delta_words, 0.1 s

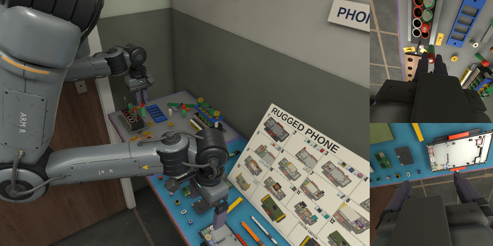R 47 571 390, 0 100 0, 51 0 -86, 94. L -189 564 896, 0 100 0, 86 0 51, 17. Base. Camera 1497, -1 60 80, 100 2 0

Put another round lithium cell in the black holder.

R right 0 tipaway 0 L left 28 down 3 away 8 tipaway 0 close 4
